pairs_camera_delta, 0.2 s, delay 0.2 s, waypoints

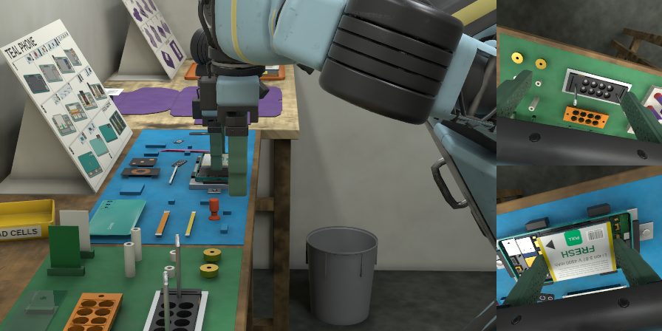R -57 -16 1537, 1 96 29, -3 29 -96, 79. L -12 5 988, 0 95 30, 0 30 -95, 110. Base. Camera 477, 0 -96 -29

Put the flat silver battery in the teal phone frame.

R: position x=-3 y=+6 z=+2 rotation rx=+0.2 ry=-0.1 rz=-0.1 grip=-3 | L: position x=+0 y=+0 z=+0 rotation rx=+0.1 ry=+0.2 rz=-0.5 | base forward=+0 left=+0 turn_left=+0.0
